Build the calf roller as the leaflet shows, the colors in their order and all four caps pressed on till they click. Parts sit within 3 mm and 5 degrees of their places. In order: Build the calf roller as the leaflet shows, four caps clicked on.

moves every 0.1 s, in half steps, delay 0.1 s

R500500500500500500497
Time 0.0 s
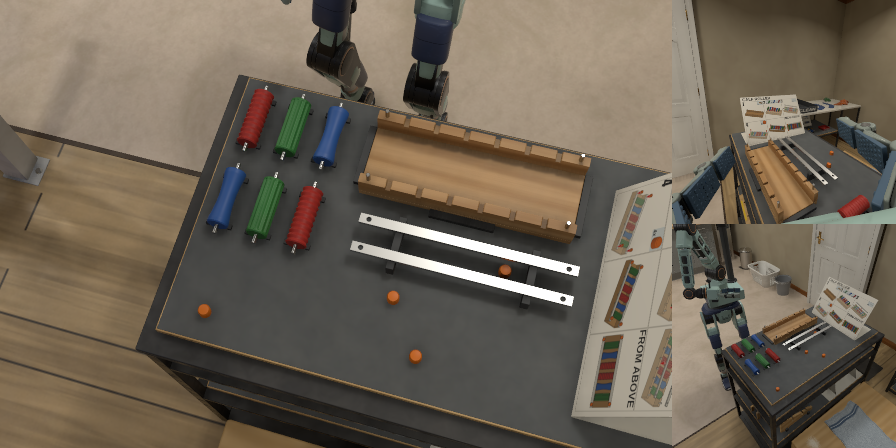C568 R477781471569507428433470432138e465699545

R498506499503504500500
R496514495506508499491
R491524489513514499500
R487536484518522498490
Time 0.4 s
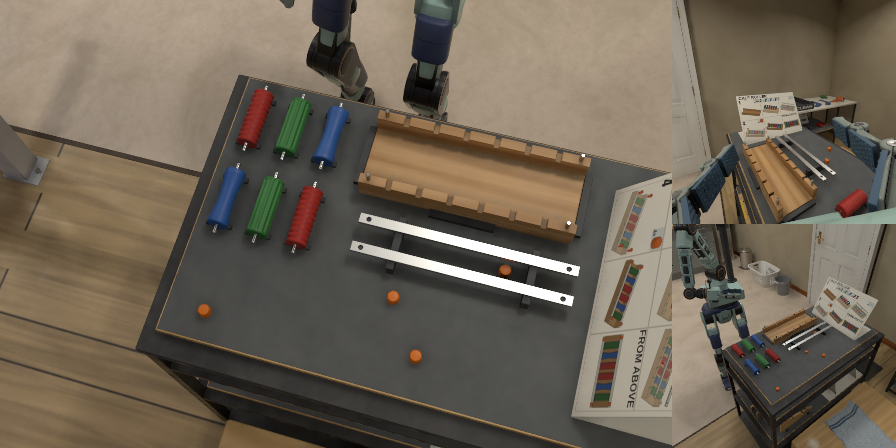C568 R477783470566509426430473434128e465699545

R484546481521528498500
R482550480523530499490
R475550477524530500500
R466548471526530499491
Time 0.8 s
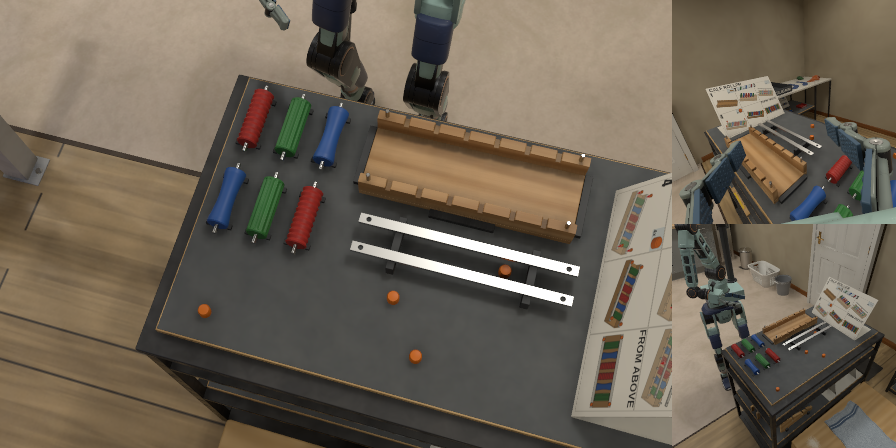C568 R473793466550521416417484446113e467698544

R459548468526530499500
R458550465526530499490
R461550465524530500500
R466550466524530500490
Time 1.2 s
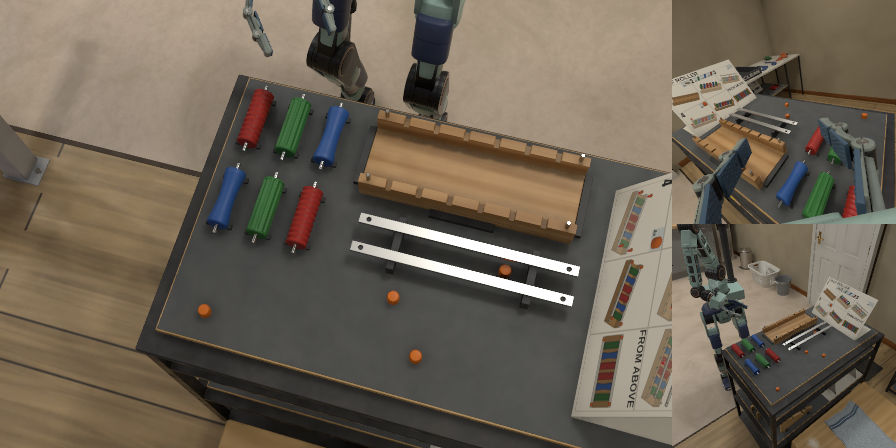C568 R464804458531536412407494464097e469698542

R472548467524530500500
R476548468524530500490
R484548471524530500500
R489548475526532499490
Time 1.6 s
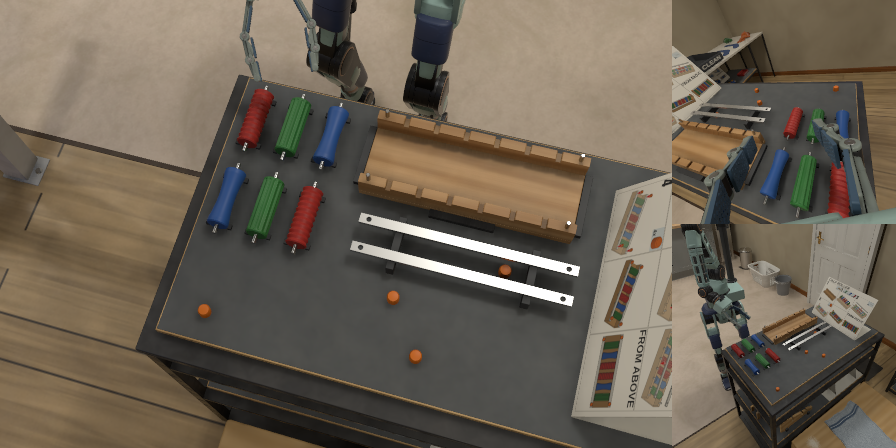C568 R458815451513552415401499485082e470698537

R493548478526532499500
R497548483523530499491
R501550491523530499500
R503548500524530500494
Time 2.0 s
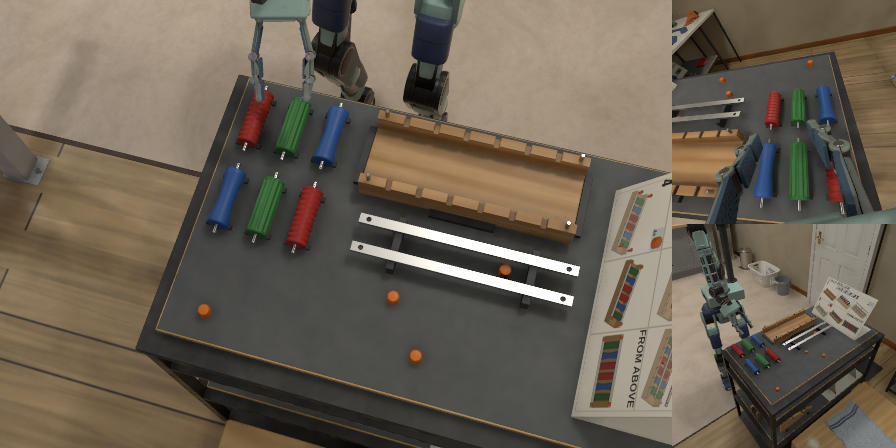C568 R457826447495566425400502508067e473698531

R507548507523526499500
R509546511516518499500e529510449
R505546513510514500500e540514437
R505544511507510500500e537520438
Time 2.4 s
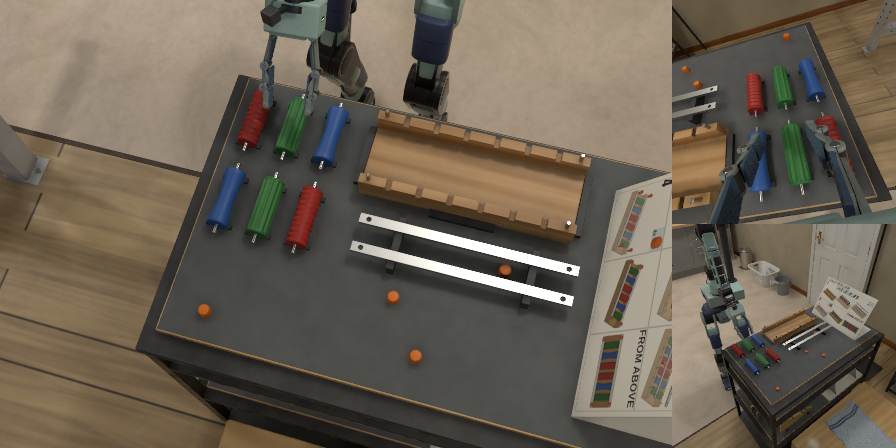C568 R458837449485576437403501525062e479700521

R504542505e519524445
R499528502e507518463
R499512502e502508484
hold
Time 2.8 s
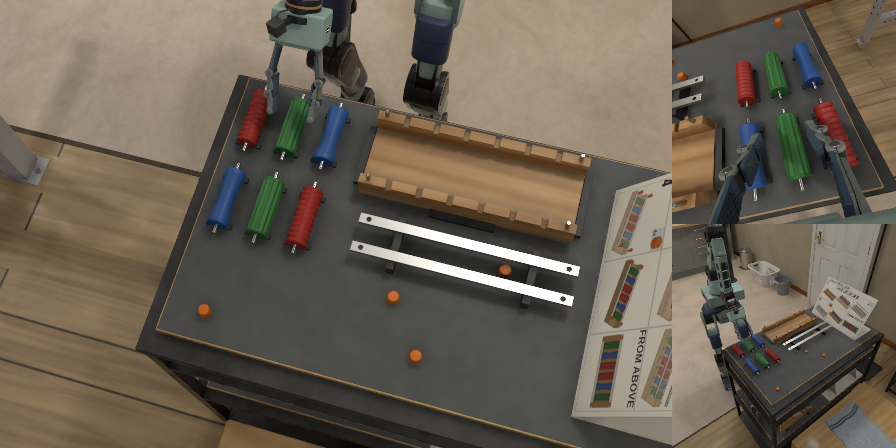C568 R458844450482577439404500528062e483704509

hold
R497512498502500501500
R492528497503500502500
R494544498e500534448
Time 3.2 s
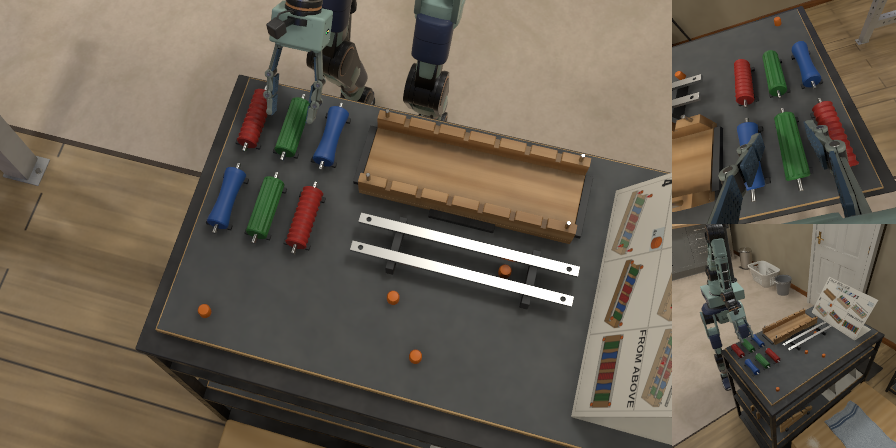C568 R458846450482578440404499528062e483705508

R497552500e502544438
R502546501e502542445
R500534500e503532461
R500518500
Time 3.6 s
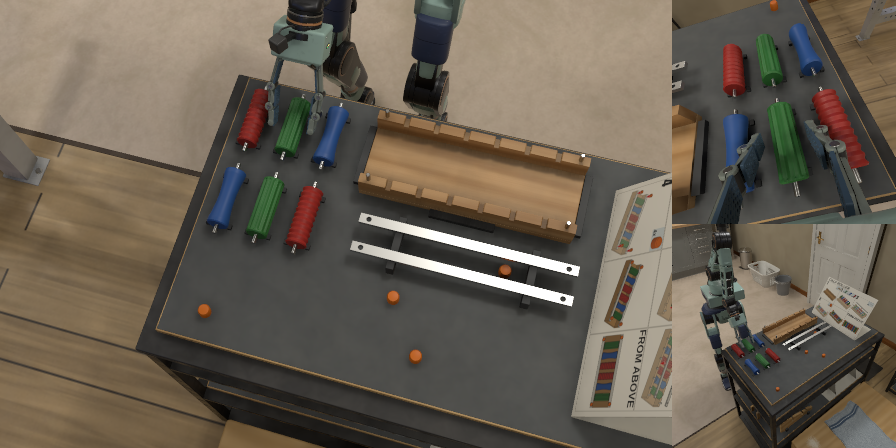C568 R458856450482578440404499528062e483713496

hold
hold
R499498502500500500460
R499500502500500500460
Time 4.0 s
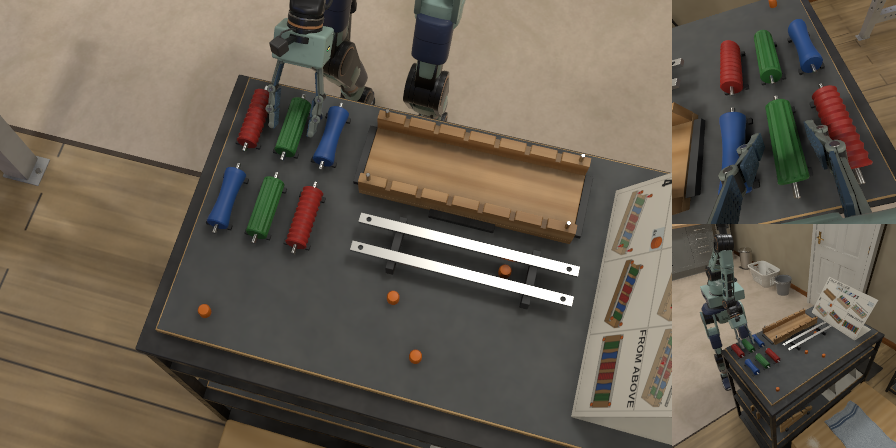C568 R458858450481578440404499528062e483716494

R500500500500500500460
R500500500500500500467
hold
hold
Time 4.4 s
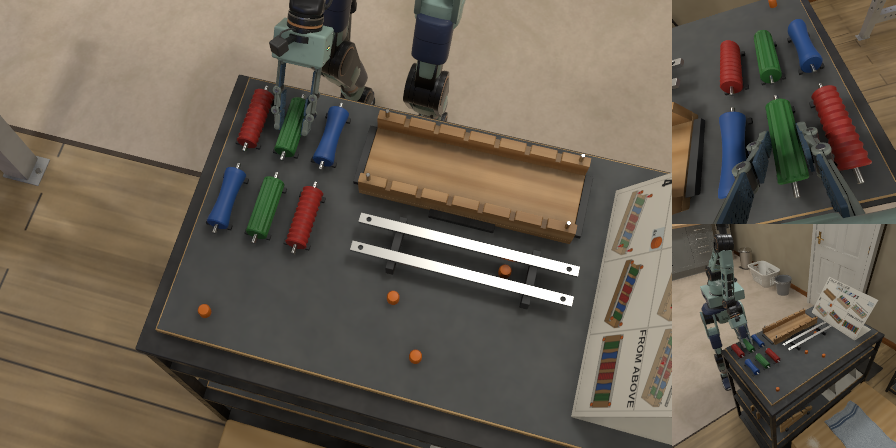C568 R458858450482578440404499528039e483716494

hold
hold
R500484500e516486512
R503464500e534470524
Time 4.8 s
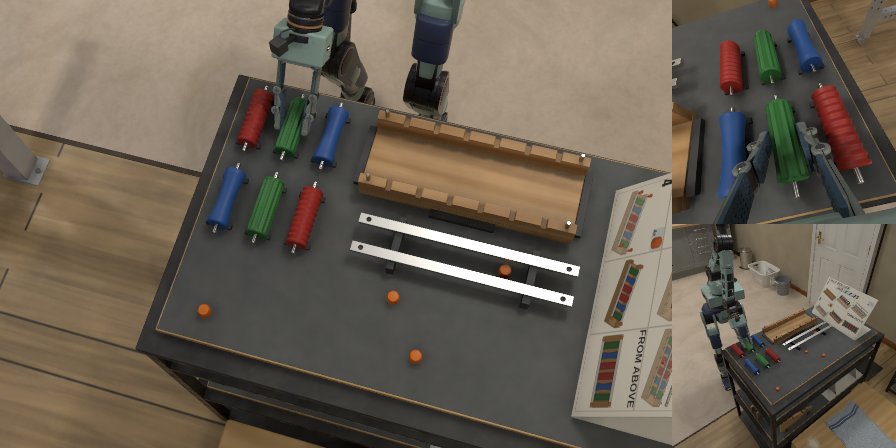C568 R457858450482578440404499528039e483716494

R511438498e556450545
R522422493e572440561
R550430484e586450559
R572450478e592470543
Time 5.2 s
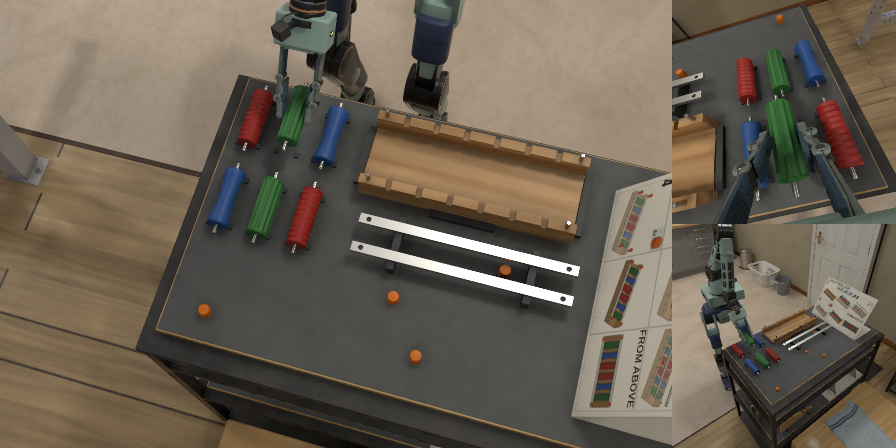C568 R461843449482578440404499528039e494706503

R580474474e594488523
R580490474500500500500e601506506
R579498472e613516504
R584496471e618522513
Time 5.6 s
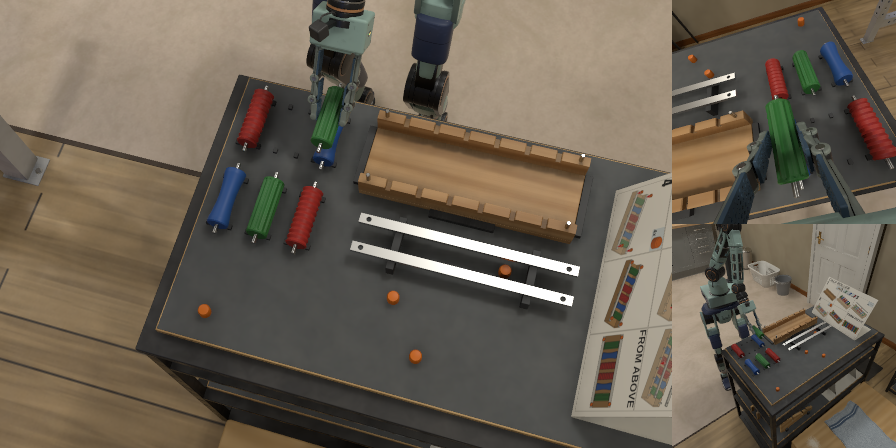C568 R479838443482578440404499528039e515702509

R590496473e613524524
R595496470e603526531
R600496466500500500500e595528536
R601496469e584528538
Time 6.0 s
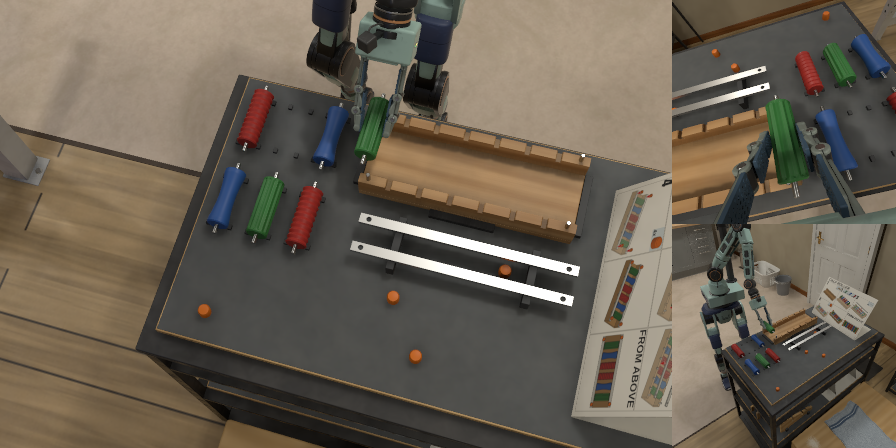C568 R499837436482578440404499528039e539707514

R597496471e572528537
R599496468e559526535
R599496468e545522527
R599496468e533518519
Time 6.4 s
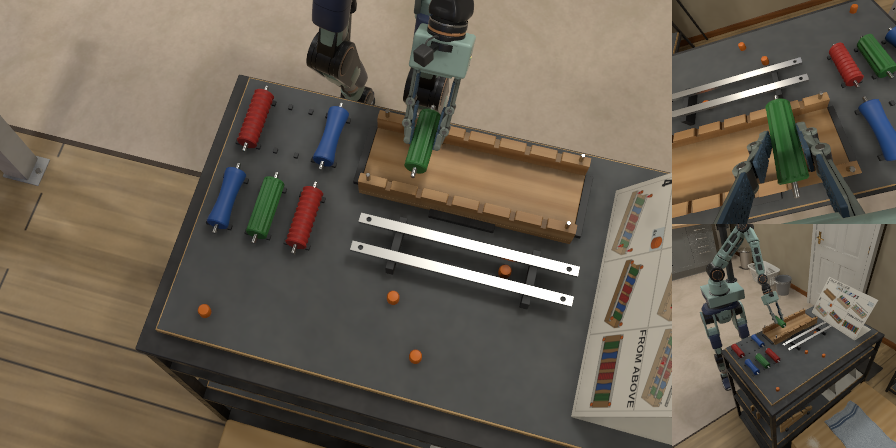C568 R521836429481578441404499528039e554713521

R601494469
R599494468
R596496468e498506486
R599496468e490504476
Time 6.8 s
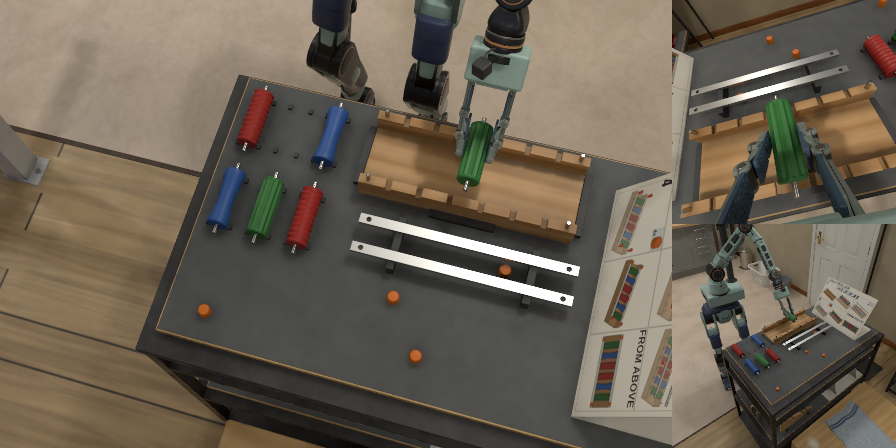C568 R543836422481578441404498529039e560716524

R600492466e494510474
R600494466498498499500e504518473
R592504470e509526470
R572524478e518536468
